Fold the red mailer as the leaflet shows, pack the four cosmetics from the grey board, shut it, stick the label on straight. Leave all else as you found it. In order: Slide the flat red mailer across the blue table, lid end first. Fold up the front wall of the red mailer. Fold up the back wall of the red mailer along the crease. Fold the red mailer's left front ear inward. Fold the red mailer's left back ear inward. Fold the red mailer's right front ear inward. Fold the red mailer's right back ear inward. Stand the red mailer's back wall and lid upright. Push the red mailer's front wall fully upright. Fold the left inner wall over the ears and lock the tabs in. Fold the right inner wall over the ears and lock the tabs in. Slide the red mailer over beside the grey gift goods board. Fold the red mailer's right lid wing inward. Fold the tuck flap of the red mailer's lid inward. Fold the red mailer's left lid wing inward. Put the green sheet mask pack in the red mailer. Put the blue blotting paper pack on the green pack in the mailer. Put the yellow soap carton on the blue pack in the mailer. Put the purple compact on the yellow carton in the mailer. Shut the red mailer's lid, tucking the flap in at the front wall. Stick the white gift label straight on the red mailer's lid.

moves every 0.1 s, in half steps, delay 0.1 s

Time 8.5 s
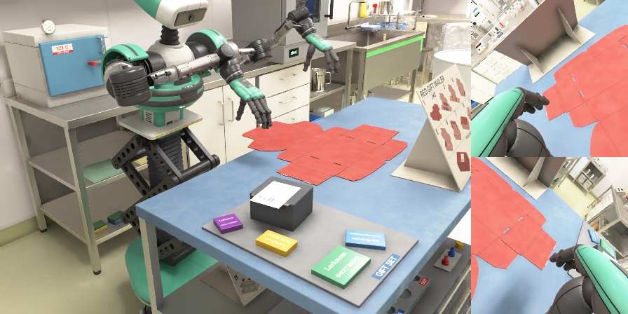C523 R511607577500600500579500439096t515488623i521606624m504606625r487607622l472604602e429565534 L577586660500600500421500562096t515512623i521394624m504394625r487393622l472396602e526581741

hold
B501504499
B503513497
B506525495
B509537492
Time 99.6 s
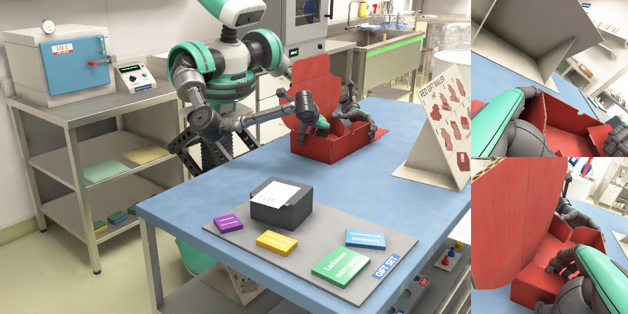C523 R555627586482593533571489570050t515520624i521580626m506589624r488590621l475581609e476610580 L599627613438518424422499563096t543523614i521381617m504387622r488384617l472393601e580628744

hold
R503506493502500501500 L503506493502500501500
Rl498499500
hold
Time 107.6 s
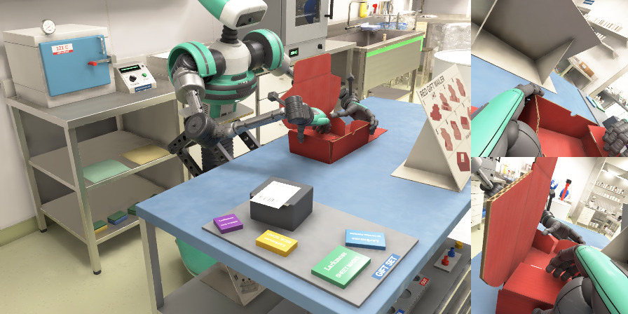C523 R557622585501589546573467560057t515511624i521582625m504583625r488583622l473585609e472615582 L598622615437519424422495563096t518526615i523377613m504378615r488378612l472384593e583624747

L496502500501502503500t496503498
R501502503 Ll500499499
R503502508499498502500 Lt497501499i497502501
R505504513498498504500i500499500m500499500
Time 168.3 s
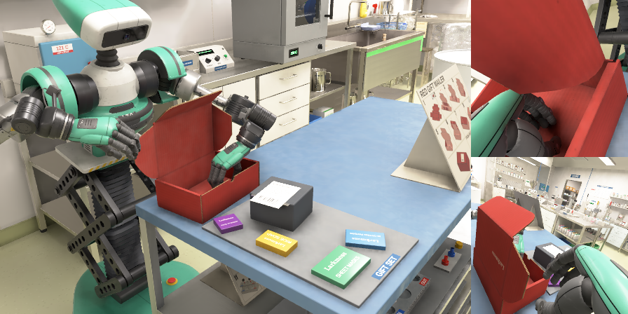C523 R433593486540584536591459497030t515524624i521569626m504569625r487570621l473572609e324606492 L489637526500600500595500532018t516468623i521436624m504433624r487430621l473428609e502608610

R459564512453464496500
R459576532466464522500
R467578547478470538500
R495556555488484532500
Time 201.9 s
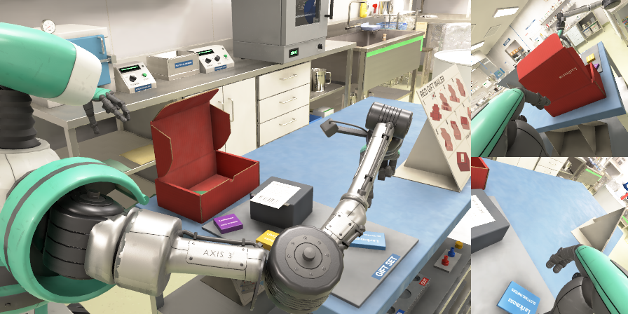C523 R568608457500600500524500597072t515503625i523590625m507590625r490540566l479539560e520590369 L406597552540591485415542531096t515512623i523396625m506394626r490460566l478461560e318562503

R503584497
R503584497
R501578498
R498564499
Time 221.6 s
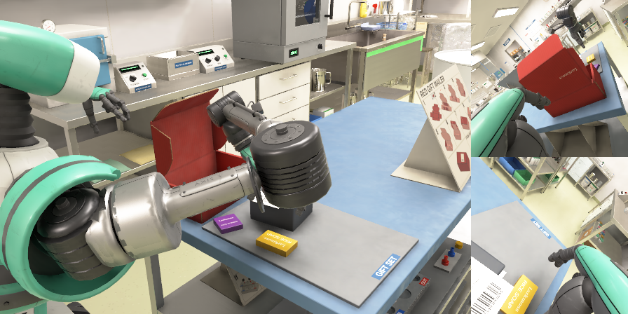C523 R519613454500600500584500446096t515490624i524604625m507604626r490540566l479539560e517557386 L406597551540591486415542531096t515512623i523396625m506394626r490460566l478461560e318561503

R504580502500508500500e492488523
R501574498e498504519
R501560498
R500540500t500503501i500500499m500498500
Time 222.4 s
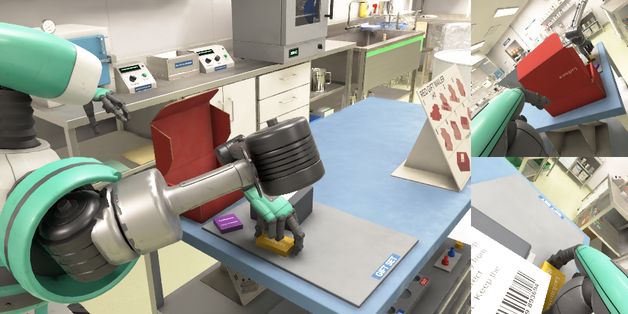C523 R520636454500600500580500439082t516499625i524595627m507596626r490540566l479539560e516559393 L406597552540591485415542531096t515512623i523396625m506394626r490460566l478461560e318561503

R500500500t500499500i500503500m500501500
Rt501505501i500501501m500499500r500501498l500500498
Rt501511502i500499501m500498500r500500497
R500496500t501512501m500496499l501500497
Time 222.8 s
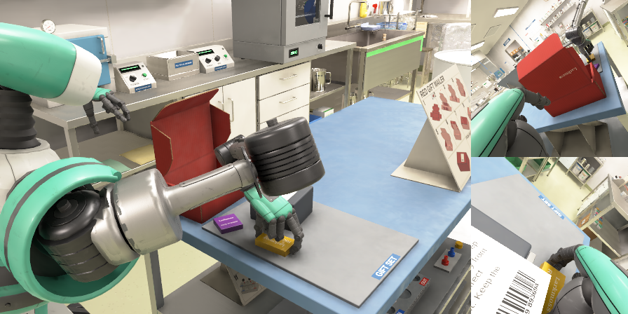C523 R520636454500600500580500439079t515500625i524595626m507593626r490540566l479539560e516559393 L406597552540591485415542531096t515512623i523396625m506394626r490460566l478461560e318561503

R500486500i500495500m500493499r500500497l501501497
R501474498r500500497
R501456498t500509500r500500497l501500498
R498446499t500511500r500500497l500500498
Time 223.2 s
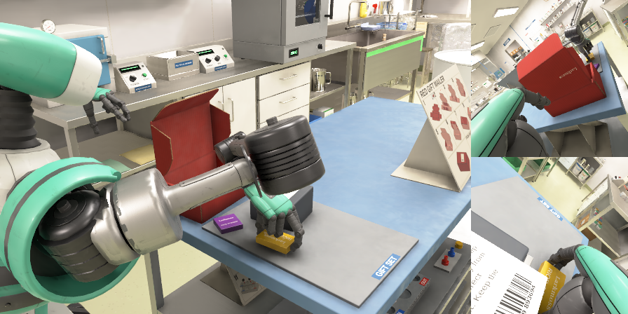C523 R520633454500600500580500439076t516502625i524593626m507593625r490540562l479540556e516558392 L406597552540591485415542531096t515512623i523396625m506394626r490460566l478461560e318561503

R498462499i499495500m499493500l500500498
R500486500r500501497l500500498
hold
Rm500493500l500501498
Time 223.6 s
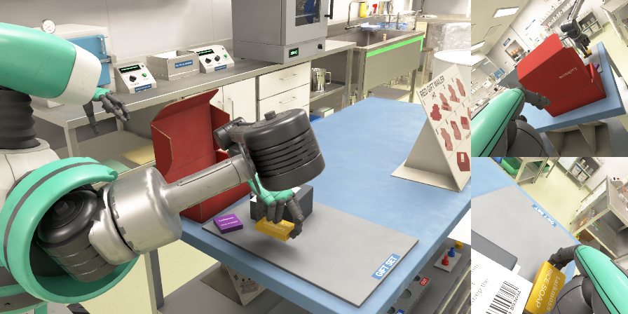C523 R520626454500600500580500439076t516502625i523593626m506592625r491540559l479540554e516555390 L406597552540591485415542531096t515512623i523396625m506394626r490460566l478461560e318561503

Ri500495501r499501498
R498482499
R497438501500498500500e488464492
R495410506500490500500t499512500r500502499l500501499e476436491
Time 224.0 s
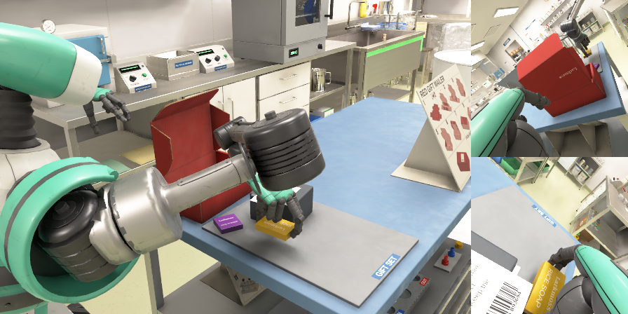C523 R520625454500600500580500439076t516502625i523593626m506592625r490541556l478541552e516555390 L406597552540591485415542531096t515512623i523396625m506394626r490460566l478461560e318561503

R483420518500472500500
R466448535500450500500
R455476554500428500500
R446496563500412500500e495490502
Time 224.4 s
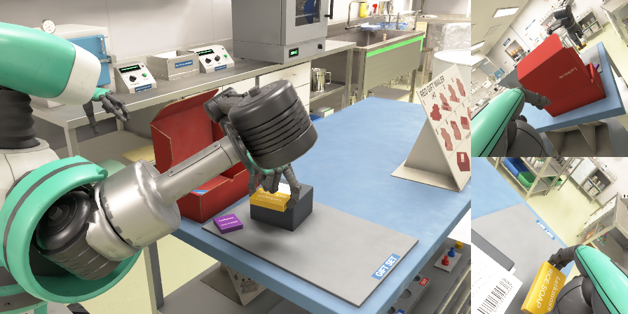C523 R516609459500600500590500457075t515502625i523593626m506592625r490543556l478542551e512545389 L406597552540591485415542531096t515512623i523396625m506394626r490460566l478461560e318561503

R441504565502406501500e503506499
R440502567503404499500e508514497
R440504567503404499500e508514497
R440502567502404501500
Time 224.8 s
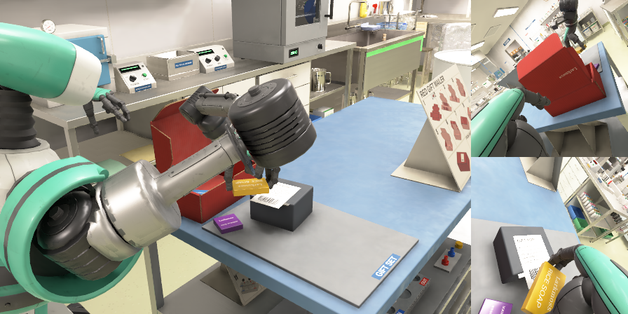C523 R504609473500600499597500523075t515502625i523593626m506592625r490543556l478542551e512545389 L406597552540591485415542531096t515512623i523396625m506394626r490460566l478461560e318561503

R440504567502404501500
R442504568502406501500e509524509
R442504568502410501500e506526520
R439506571504420502500e500524538
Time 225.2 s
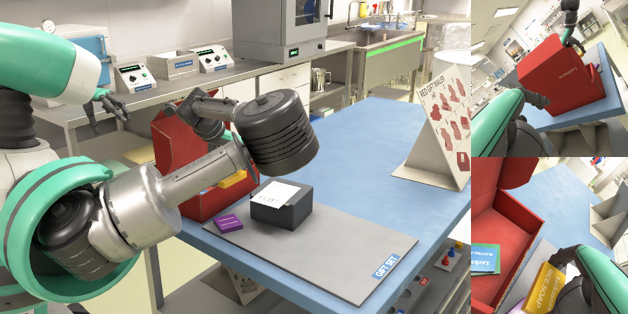C523 R491610487500600499559501581075t515502625i523593626m506592625r490543556l478542551e513549391 L406597552540591485415542531096t515512623i523396625m506394626r490460566l478461560e318561503

R433510577503442503500e489520561
R433516579504464502500e478514576
R437534570502484501500e473516578
R450546556e473516569
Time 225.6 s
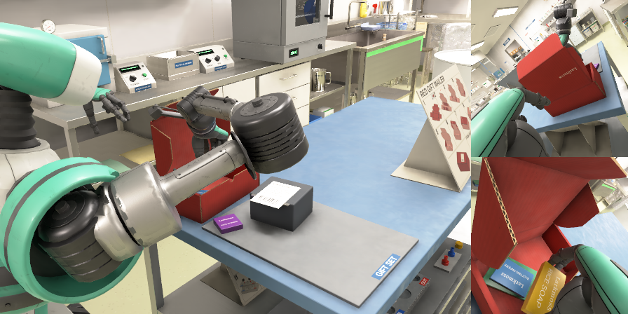C523 R479611501500600499520501598075t515502625i523593626m506592625r490543556l478542551e511553403 L406597551540591486415542531096t515512623i523396625m506394626r490460566l478461560e318561503

R470570530
R489580510
R498566504
R500544500
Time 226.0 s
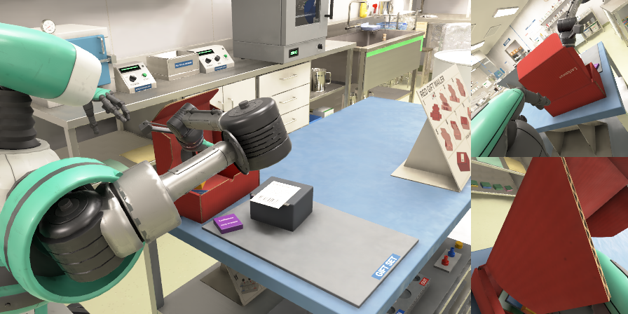C523 R470625511500600500515500599075t515502625i523593626m506592625r490543556l478542551e507558413 L406597552540591485415542531096t515512623i523396625m506394626r490460566l478461560e318561503

R500520500
hold
hold
hold
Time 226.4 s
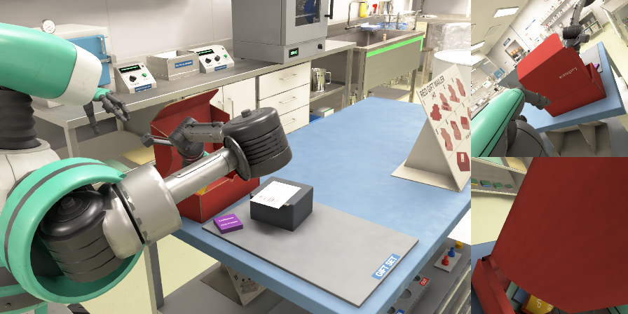C523 R470631511500600500516500599075t515502625i523593626m506592625r490543556l478542551e508562415 L406597552540591485415542531096t515512623i523396625m506394626r490460566l478461560e318561503

Rt500507501i500497500m500496500
Rt500501500i500499500m500499500
Rt500499500i500501500m500501500
Rt500499500i500502500m500502500
Rt500499500i500503500m500503500
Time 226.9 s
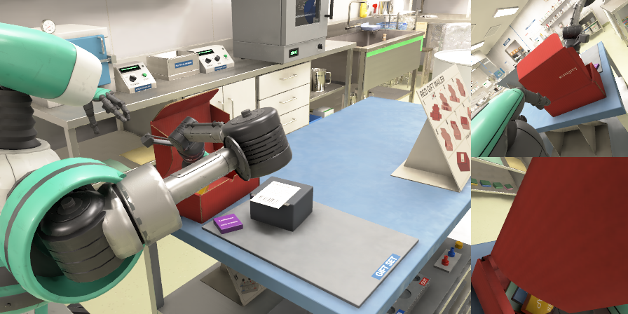C523 R470631511500600500516500599078t515500625i523594626m506593625r490543556l478542551e508562415 L406597552540591485415542531096t515512623i523396625m506394626r490460566l478461560e318561503

Rt500498500i500503500m500503500
Rt500497500m500503500
Rt500496500m500503500r500498502l500499502
Ri500501500r500499504l500499503
Rr500498507l501498506
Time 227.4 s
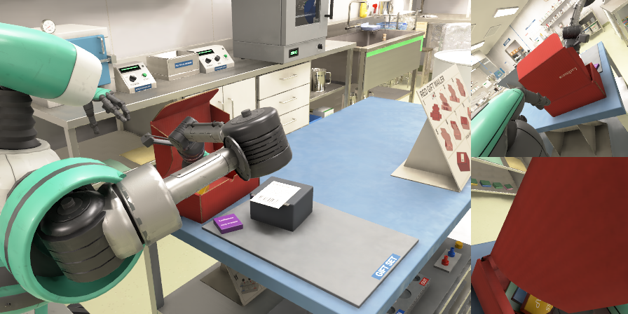C523 R470631511500600500516500599085t515497625i523597626m506597625r490543556l478542551e508562415 L406597552540591485415542531096t515512623i523396625m506394626r490460566l478461560e318561503

R501482498t500499500r500499506l500499503
R504438495i500501500r500499503e497466488
R514408484r500500502l500500502
R532412460r500500502
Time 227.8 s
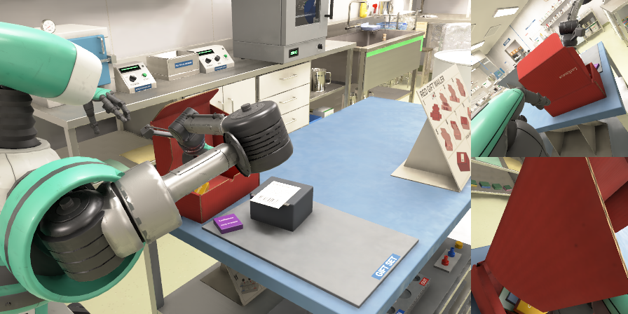C523 R471626511500600500516500599088t515495624i524598626m506598625r490541563l478540556e508559413 L406597552540591485415542531096t515512623i523396625m506394626r490460566l478461560e318561503

R553438432497494501500t500504500i500496500m500496500r500500503l501499504
R572456410499478502500m500495500e541498387
R577470395500460500500t500504500m500495500
R570482387500440500500t500504500i500497500m500497500
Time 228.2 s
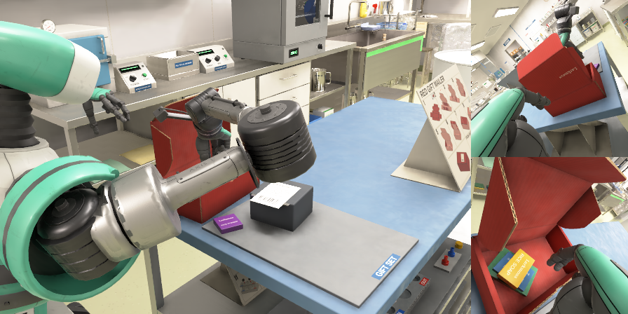C523 R483610495500600500505500600081t515498625i523595626m506595625r490541566l479539559e514554396 L406597552540591485415542531096t515512623i523396625m506394626r490460566l478461560e318561503

R558488394500430500500i500499500
R535494435500452500500t500501500
R513498477t500501500m500499500
Rt500506500i500498500m500496500r500500499l500500499
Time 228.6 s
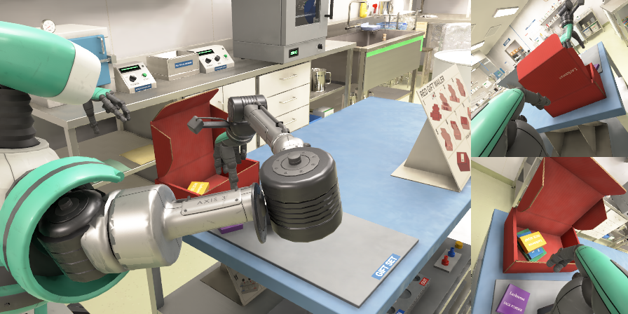C523 R493608477500600501468499595077t515501625i523594626m506593625r490541566l479539560e519563373 L407597551540591486415542531096t515512623i523396625m506394626r490460566l478461560e318561503

Rt500499500i500501500m500499500r500499500l501500500
Rt500505500i500498500m500498500r500500499l500500499
Rt500497500i500499500m500502500r500500501l500500501
R501500498
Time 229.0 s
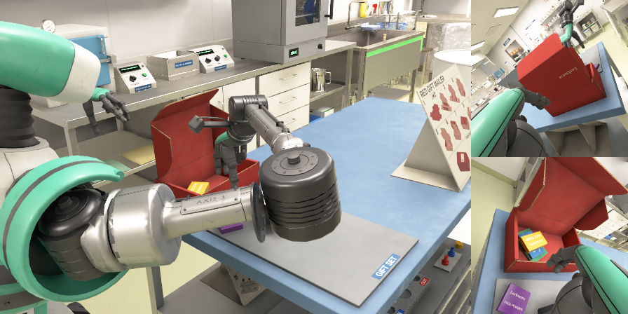C523 R493608478500600500468499595073t515504625i523593626m506590625r490540565l479539559e519563373 L406597552540591485415542531096t515512623i523396625m506394626r490460566l478461560e318561503

R501500498
hold
hold
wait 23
R503532499498490499500t500499500i500501500
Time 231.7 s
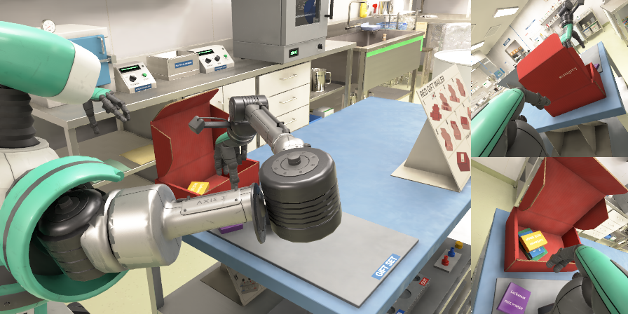C523 R493608477500600500468499595075t515502625i523592626m506592625r490540566l479539560e519563373 L406597552540591485415542531096t515512623i523396625m506394626r490460566l478461560e318561503

R505566498498482499500t500504500i500499500m500498500r500500499l500500499
R505584498500486500500t500501500m500499500r500499500
R503584499t500502500i500499500m500498500
R500576500t500507500i500497500m500496500r500500498l501500498
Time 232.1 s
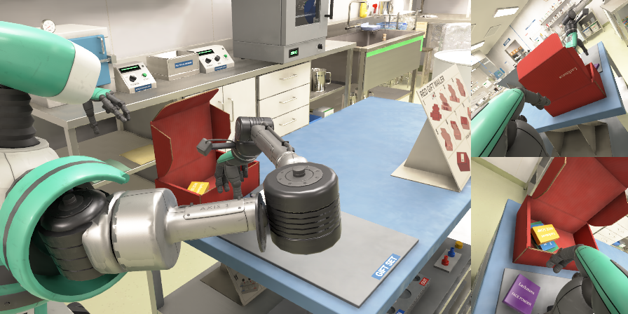C523 R494622477500600500460500592073t515503625i523591626m506591625r490540566l478539559e520569374 L406597552540591485415542531096t515512623i523396625m506394626r490460566l478461560e318561503

R498564499t500499500i500500499m500501500r500501500l501500500
R500550500
R500534500t500500499i500499500m500497500r500500501
R500518500t500508499i500493500m500490500l500500501
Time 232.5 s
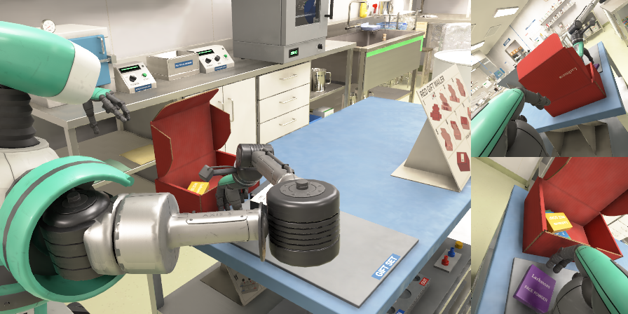C523 R494635477500600500460500592072t515504625i523591625m506591625r490541566l479539559e521574374 L406597552540591485415542531096t515512623i523396625m506394626r490460566l478461560e318561503

Rt500510500i500487501m500488500
Rt500512500i500488500m500488500
Rt500511500i500488500m500493500
Rt500501500i500501500m500499500
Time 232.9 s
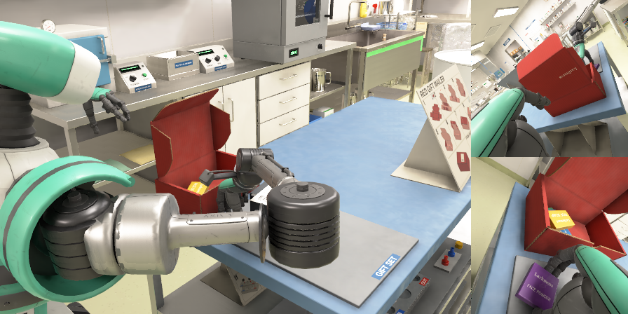C523 R494636477500600500460500592053t515512624i523580626m506579626r490540566l479539560e521575375 L406597552540591485415542531096t515512623i523396625m506394626r490460566l478461560e318561503

Rt501506500i500499500m500498499r500500499l500500499
Rt501512499i500497499m500496498r500500497l500500497
R501498498t501513498i500495499m500494498l501500497
R500488500t501514498i499493499m500492498r500500497e501488498
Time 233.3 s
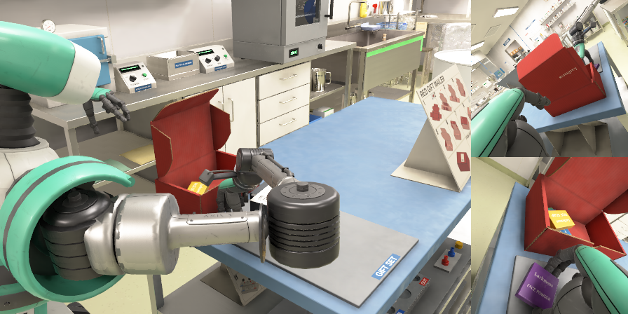C523 R494636477500600500460500592052t515512625i524580626m506580625r490540565l479539559e521575375 L406597552540591485415542531096t515512623i523396625m506394626r490460566l478461560e318561503

R500474500r500500497l501501497
R498454499m500492499
R498444499t500513499r500500497
R498462499r500500497l500500498
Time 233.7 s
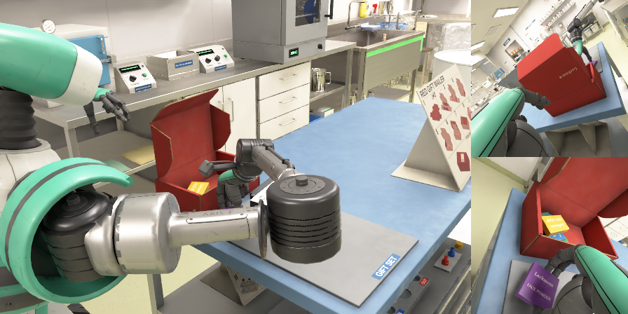C523 R494629477500600500460500592051t515513624i523580625m506579625r491540561l479540555e521573374 L406597552540591485415542531096t515512623i523396625m506394626r490460566l478461560e318561503

hold
Rr499501497l500500498
R500500500
hold
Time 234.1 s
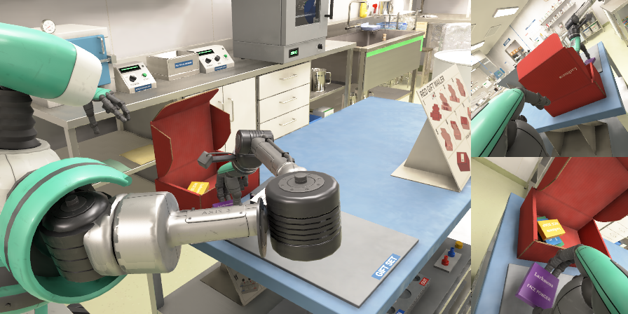C523 R494626477500600500460500592051t515513624i523579625m506579625r490540558l479540553e521571374 L406597552540591485415542531096t515512623i523396625m506394626r490460566l478461560e318561503

Rr500501499l500501499
R500498500
R499498502
Rr500501499l500501499
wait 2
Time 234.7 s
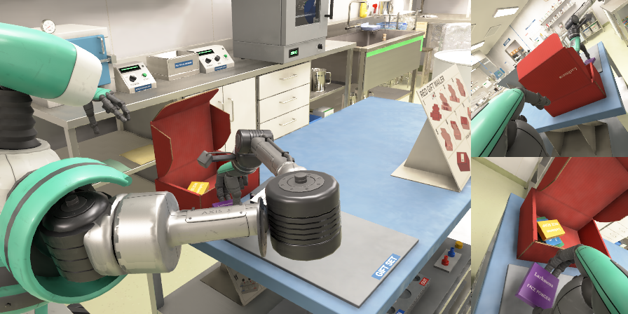C523 R494626477500600500460500592051t515513624i523579625m506579625r490542556l478542551e521571374 L406597552540591485415542531096t515512623i523396625m506394626r490460566l478461560e318561503

R498456499
R497416503500504500500e496464500
R490414517500518500500
R480440535500534500500
